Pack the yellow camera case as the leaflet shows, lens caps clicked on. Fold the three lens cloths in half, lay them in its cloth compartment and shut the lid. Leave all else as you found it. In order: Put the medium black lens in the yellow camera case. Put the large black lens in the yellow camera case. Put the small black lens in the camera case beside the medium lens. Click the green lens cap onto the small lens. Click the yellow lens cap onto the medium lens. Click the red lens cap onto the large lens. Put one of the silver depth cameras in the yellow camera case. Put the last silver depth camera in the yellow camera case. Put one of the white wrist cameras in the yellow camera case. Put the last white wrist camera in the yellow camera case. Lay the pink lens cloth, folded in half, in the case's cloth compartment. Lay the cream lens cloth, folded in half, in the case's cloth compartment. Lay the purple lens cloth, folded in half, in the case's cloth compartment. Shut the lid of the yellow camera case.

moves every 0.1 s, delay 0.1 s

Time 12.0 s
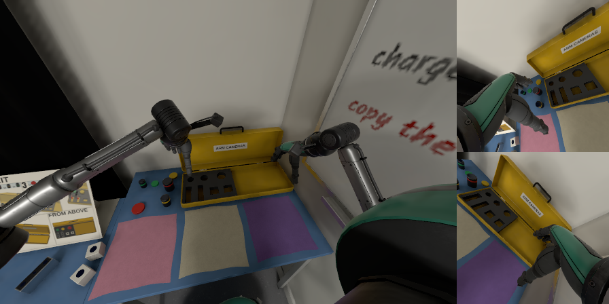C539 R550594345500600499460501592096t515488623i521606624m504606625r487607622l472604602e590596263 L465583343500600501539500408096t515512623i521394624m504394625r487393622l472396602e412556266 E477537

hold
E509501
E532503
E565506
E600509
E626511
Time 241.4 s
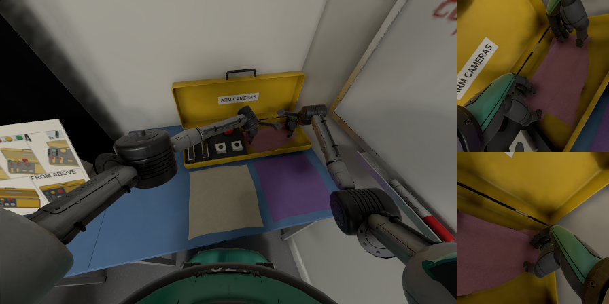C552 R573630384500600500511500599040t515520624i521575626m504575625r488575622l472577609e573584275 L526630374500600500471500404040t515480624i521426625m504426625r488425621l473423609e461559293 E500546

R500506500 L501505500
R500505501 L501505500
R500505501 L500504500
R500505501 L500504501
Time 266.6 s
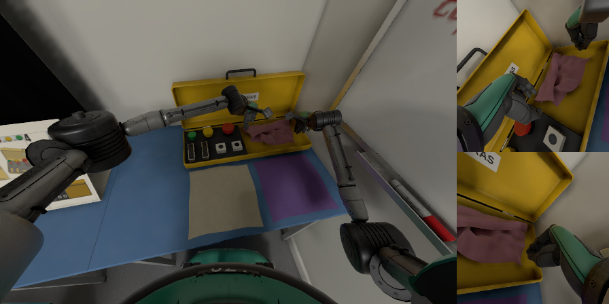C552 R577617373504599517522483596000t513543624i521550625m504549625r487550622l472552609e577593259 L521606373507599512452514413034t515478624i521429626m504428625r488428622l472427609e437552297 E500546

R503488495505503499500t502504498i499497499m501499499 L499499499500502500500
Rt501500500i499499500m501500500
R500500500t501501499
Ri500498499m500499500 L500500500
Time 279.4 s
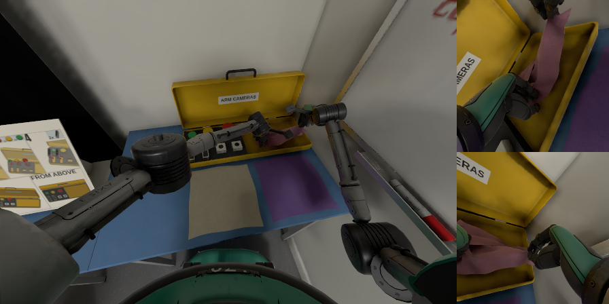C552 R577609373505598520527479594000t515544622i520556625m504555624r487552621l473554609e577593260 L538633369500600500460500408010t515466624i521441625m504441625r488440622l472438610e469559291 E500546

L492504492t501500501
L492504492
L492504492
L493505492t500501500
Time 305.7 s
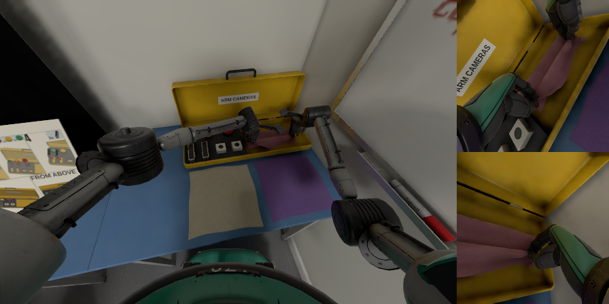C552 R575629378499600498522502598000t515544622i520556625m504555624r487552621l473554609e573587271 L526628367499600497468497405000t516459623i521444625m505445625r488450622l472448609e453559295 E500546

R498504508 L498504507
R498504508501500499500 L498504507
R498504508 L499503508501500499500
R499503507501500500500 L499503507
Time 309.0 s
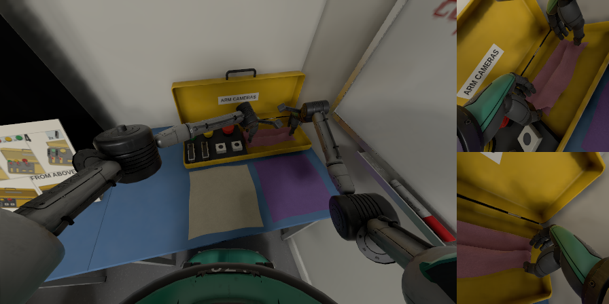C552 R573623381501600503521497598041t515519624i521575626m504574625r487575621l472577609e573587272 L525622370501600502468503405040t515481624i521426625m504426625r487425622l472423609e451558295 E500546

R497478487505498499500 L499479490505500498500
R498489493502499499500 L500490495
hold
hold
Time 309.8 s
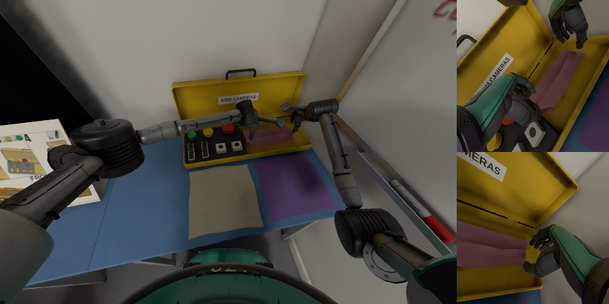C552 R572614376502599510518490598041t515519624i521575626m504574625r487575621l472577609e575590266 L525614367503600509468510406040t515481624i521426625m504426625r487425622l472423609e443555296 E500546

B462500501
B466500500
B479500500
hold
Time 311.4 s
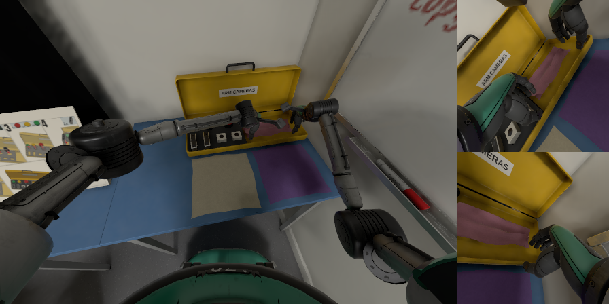C552 R570614374502600509518490598041t515519624i521575626m504574625r487575621l472577609e574591265 L524614364503600509468510406040t515481624i521426625m504426625r487425622l472423609e440556296 E500546

R473497457498496500500 L470498458498499501500e460501491
R474498457497497501500 L470499458497499501500e462499490
R475499458497497501500 L471499459497499501500e464499488
R474500459497496500500 L471500459496499501500e466500486
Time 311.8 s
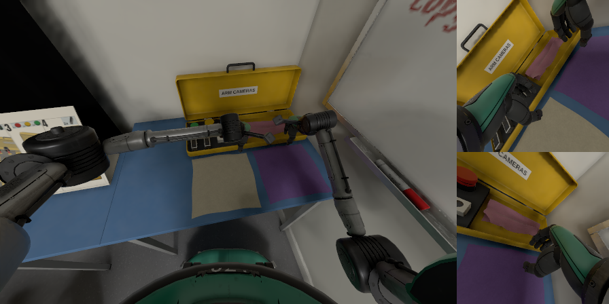C552 R560613356501600507513493599041t515519624i521575626m504574625r487575621l472577609e574597252 L512613347503600507470508405040t515481624i521426625m504426625r487425622l472423609e423557293 E500546

R474500461497496500500 L471501461497499501500e469499485
R474503463497497501500 L471504463497498501500
R474506464498497501500 L472507465497497501500
R474509466498497500500 L472509467498497501500
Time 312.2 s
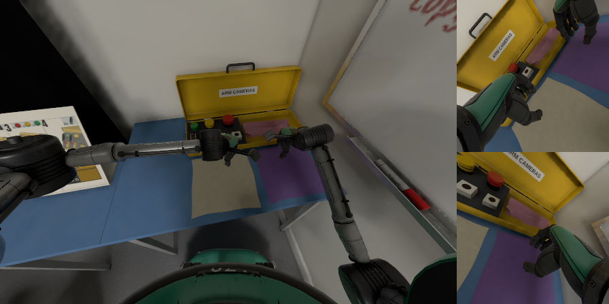C552 R549614340500600504508496600041t515519624i521575626m504574625r487575621l472577609e573601241 L500613331502600504472505404040t515481624i521426625m504426625r487425622l472423609e410557286 E500546

R474510467498497500500 L473511468498497501500
R474510468498497500500 L473511469498497501500
R474510468498497500500 L473511469498497501500
R474511468498497500500 L473511468498497501500e478497479
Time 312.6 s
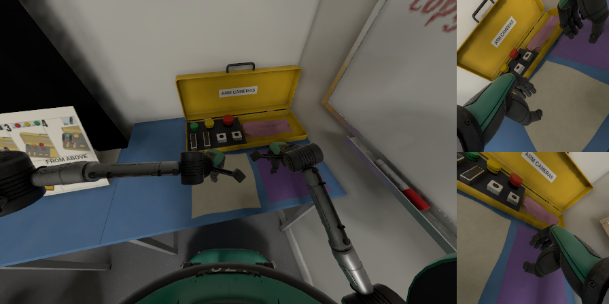C552 R538618325500600502504498600041t515519624i521575626m504574625r487575621l472577609e571602230 L489617317501600502476502403040t515481624i521426625m504426625r487425622l472423609e399558277 E500546

R474511468498497500500 L474511469498497501500e479495479
R476511471498497500500 L476511472498498501500
R479511474498497500500 L479512475498498501500
R484513479 L484513479
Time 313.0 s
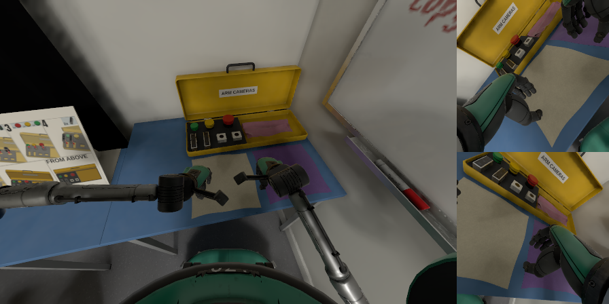C552 R528622312500600500500500600041t515519624i521575626m504574625r487575621l472577609e569602220 L478622304500600500480500402040t515481624i521426625m504426625r487425622l472423609e390557268 E500546

R489514484 L488514484
R493515488 L492515489
R495514492 L495514491
R497509495 L497509495
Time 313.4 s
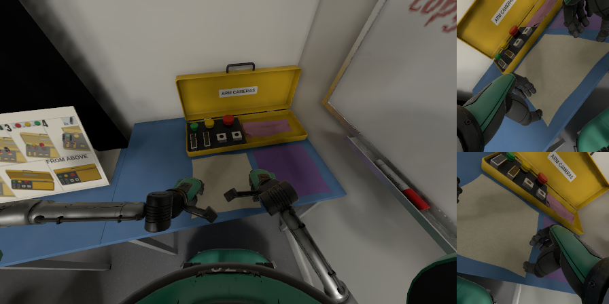C552 R522628305501600499498501600041t515519624i521575626m504574625r487575621l472577609e569601213 L472627297499600499481498402040t515481624i521426625m504426625r487425622l472423609e386557262 E500546

hold
L500500500
hold
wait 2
R500503501 L501502501500499500500
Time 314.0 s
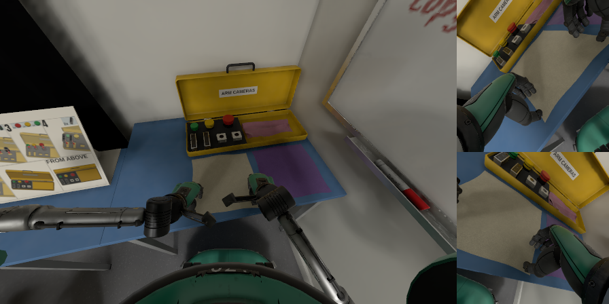C552 R522630303500600498498502600041t515519624i521575626m504574625r487575621l472577609e569601212 L472630295499600498481498402040t515481624i521426625m504426625r487425622l472423609e386558260 E500546

R501506502 L502505502500498500500
R501507502 L502506502500497500500
R501507501 L502505501
R501507500 L502505500
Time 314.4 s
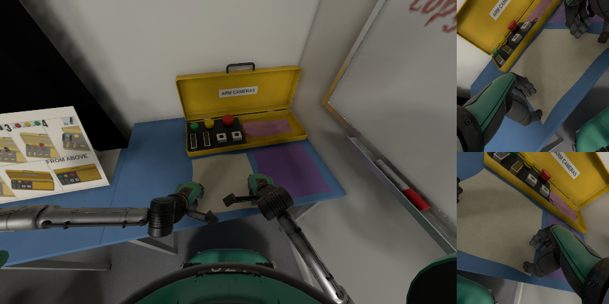C552 R522632304500600498498502600041t515519624i521575626m504574625r487575621l472577609e570600212 L472632296500600498484498401040t515481624i521426625m504426625r487425622l472423609e387560261 E500546

R500507500 L501506500500499500500
R500506500 L500506500
R500505500 L499505500
R500506500 L499505500
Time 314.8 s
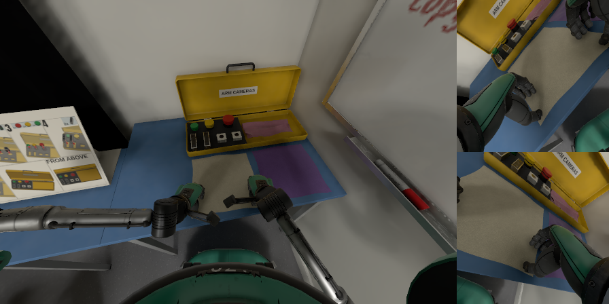C552 R522635304500600499498501600040t515519624i521574626m504574625r487575621l472577609e570600211 L473634296500600499485499401040t515481624i521426625m504426625r487425622l472423609e388561262 E500546

hold
Rt500501500
Li500499501
Rm500501500 Lm500499501
hold
R500505500498500500500 Li500498501m500498501
Rm500502501
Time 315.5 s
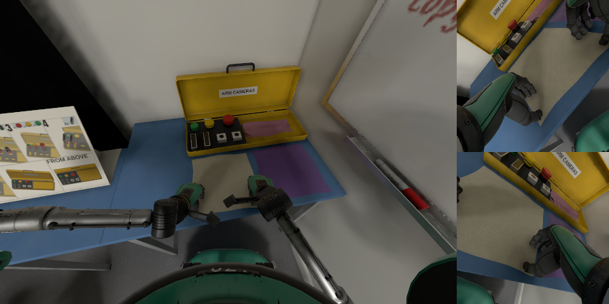C552 R522635305500600499498501600041t515518624i521574625m504574625r487575621l472577609e570600212 L473634297500600500485500401040t515481624i521427625m504427625r487425622l472423609e388561262 E500546

R500506500497500500500i501501500 Lt501499501
Rt500502500 Lt500499500i500497500
hold
Rt500501500m499502501 Lm500498501
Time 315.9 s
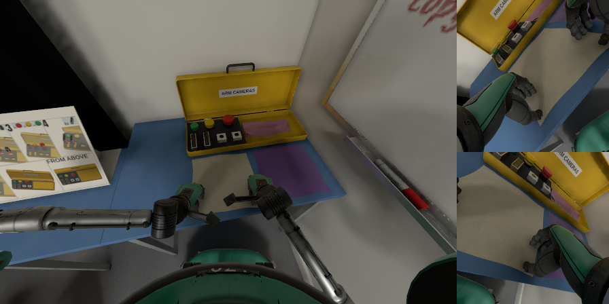C552 R522635305500600498498502600040t515519624i521574625m504574625r487575621l472577609e570601213 L473634297500600500485500401040t515481625i521426626m504426625r487425622l472423609e388561262 E500546

Lm500498501
Rt500502500i500499500m500500501r500498500l500498500 L499505500t500498500i500500501m500501500r500502500l500502500
Rt501507499i500497500m500499500r500494500l500494500 Lt501493499i500503500r500506500l500506500
Rt501514497i500494499m500497499 Lt501486497i500507499m500503499
Rt501519495i500491498m500496499 Lt502481496i500509498m500505499r500505500l500505500
Rt501516496i500490498m500495499r500498500l500498500 Lt501484496i500510498m500505499r500503500
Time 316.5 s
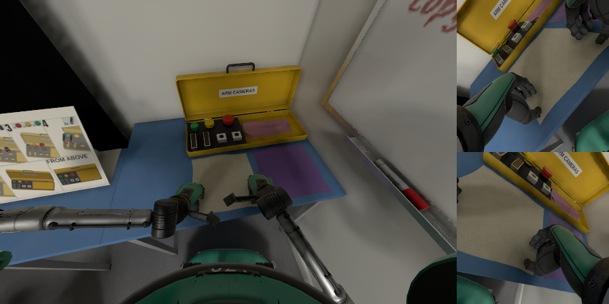C552 R522635305500600498498502600029t516528623i521572625m504572624r487569621l472571609e570601212 L473634297500600500485500401029t516472623i521428625m504428625r487430622l472429609e388561262 E500546

Rt501511498i500490499m500495500r500498500l500498500 Lt501489497i500510498m500505499r500503500l500503500
Rt500502500i500492499m500497500r500498500l500497500 Lt500499500i500508499m500503500r500503500l500503500
Rt500502500i500490499m500497500r500497500l500497500 Lm500502500r500503500l500503500
Rt499498501i500491499m500498500r500496500l500496500 Lt499504502r500503500l500503500
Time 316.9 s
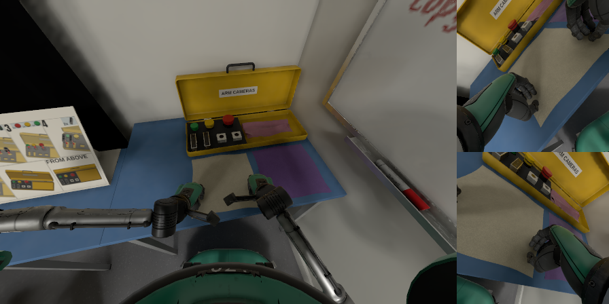C552 R522635305500600498498502600013t517540620i521570625m504567624r487567621l472569609e570601212 L473634297500600500485500401013t517460620i521431624m504433624r487434622l472432609e388561262 E500546

Rt500503500i500489499m500497500 Lt500496499i499511498m500503499
Rt500501500i500490498r500497500 Lt500497500i499509499m500502500r500502500
Rt500505499i499488498m500497500r500498500l500498500 Lt500494498i499511498m500503500l500501500
Rt500505498i499487497m500497499r500498500l500497500 Lt500494498i500511498m500503500r500502500l500502500
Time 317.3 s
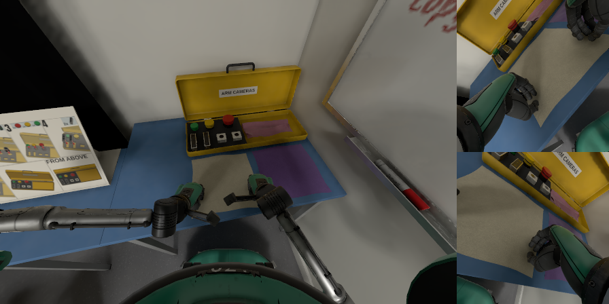C552 R522635305500600498498502600010t516542620i521568625m504564624r487563621l472566609e570601212 L473634297500600500485500401010t516459620i521433625m504436624r488437622l472434609e388561262 E500546

Rt500503499i499489498m500497500r500498500 Li500512498m500503500r500502500l501503500
Rt500498501i500492498m500499500r500498500l500498500 Lt500500501i500508499r500502500
Rt500502500i500491498m500498500r500498500l500498500 Lt500498500i500509498m500502500r500502500l500502500
Rm500498500r500498500 Li500509498m500503500r500503500l500502500
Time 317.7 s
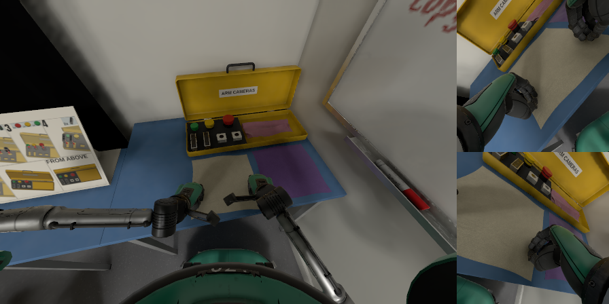C552 R522635305500600498498502600003t516544620i521564624m504561624r487561621l472563609e570601212 L473634297500600500485500401002t516455619i521437625m504439624r488439622l473437609e388561262 E500546

Rt500503499 Lt499514505i500501501m500498502r500497500l500497500
Rt499485505i500501501m500502502r500503500l501504500
Rr500504500 Li500499501m500497501
Ri501503502m500503502
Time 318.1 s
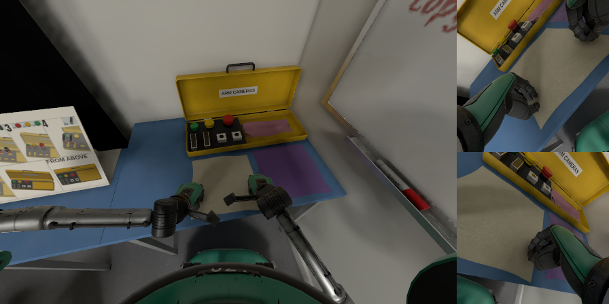C552 R522635305500600498498502600006t516540622i521561624m504560624r487561621l472563609e570601212 L473634297500600500485500401013t515466624i521437626m504438625r488437622l473435609e388561262 E500546

Rt499492501i501504501m500505501r500504500l500503500 Lt500503500i500498500m500498500r500498500l500498500
Rt499488501i501511501m500512501r500508500l500508500 Lt500508500i500492500m500492500r500493500l500493500
Rt500482500i500518500m500519500r500512500l500512500 Lt500513500i500485500m500487500r500489500l500488500
Rt500481500i500519501m500519501r500510500 Lt500514500i500483500m500487500r500490500
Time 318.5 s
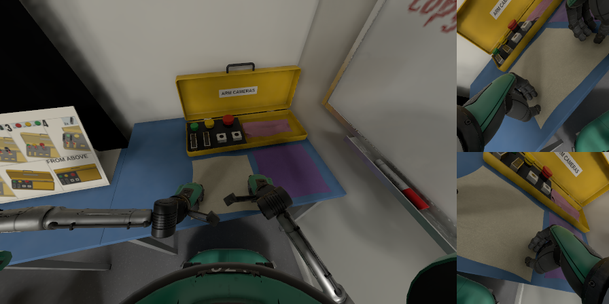C552 R522635305500600497498503600021t515529624i521564625m504566624r487568621l473570609e570601212 L473634297500600500485500401021t515471624i521435625m504434625r487433622l473431609e388561262 E500546

Rt500482500i500519501m500516501 Lt500514500i501483500m500489500
Rt500488500i501517501m500512501 Lt500513500i501485500m500492501r500497500l500498500
Rt500499500i501516501 Lt500510500i501487500m500494501
Rt500506500m500507501 Lt500510501i500490501
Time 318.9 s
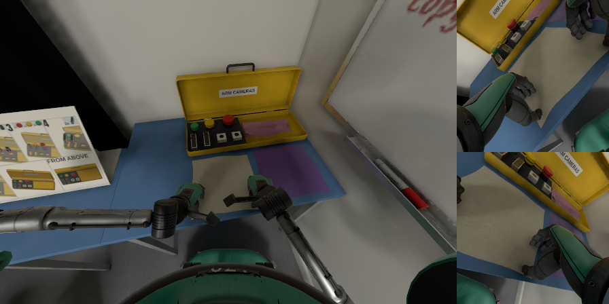C552 R522635304500600497498503600052t515510624i521575625m504580624r487576621l473577609e570601212 L473634297500600499485499401046t515484624i521422624m504424624r487424622l472422609e388561262 E500546

Ri501513501 Lt500502501i500494501r500502500l500501500
Rt500506500m499503502 Lt501489500i500504501m500500501r500503500l500503500
Rt500507500i500502501m500502501r500498500l500498500 Lt501480497i500509500m500503500r500503500
Rt501514498i500494499m500497500 Lt502475495i500512499m500505499
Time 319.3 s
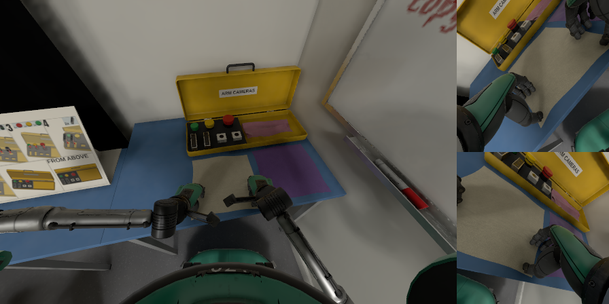C552 R522635305500600498498502600047t515517624i521577625m504580624r487576621l473577609e570601212 L473634297500600499485499401046t515483624i521421625m504424625r487426622l472424609e388561262 E500546

Rt502521496i500488499m500494500r500497500l500497500 Li500512499m500505500r500502500l500502500
Rt501517496i500489499m500495500r500497500l500497500 Lt499513502i500500501m500498501r500497500l500497500
Rt500507499m500496501r500496500l500496500
Rt498483503i500505501m500500501r500503500l500503500
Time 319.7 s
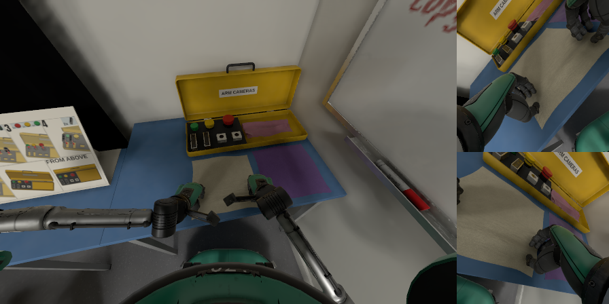C552 R522635305500600498498502600021t516537621i521570625m504574624r487572621l473574609e570601212 L473634297500600500485500401028t516470622i521426625m504427625r487426622l472424609e388561262 E500546

Ri500507501m500501501l500505500 Lt500507501i500498501m500497501
Ri500508501m500501501l500505500
Rt500494501i500508501
hold
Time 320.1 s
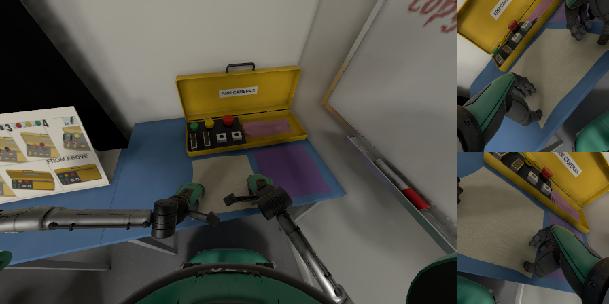C552 R522635305500600498498502600040t515519624i521572625m504577625r487576621l473578609e570601212 L473634297500600500485500401042t515481624i521424626m504425625r487424622l472422609e388561262 E500546

R500505499i500508500 Lm500498500
R500502499m499498501 L499502500
R500499500i500507500 L499499500
R500496500i500503501 L500496501i499500499m500500501
R500494501t500496500m500502500r500504500l500504500 L500493501t500503500i499497499m500498500r500497500l500497500
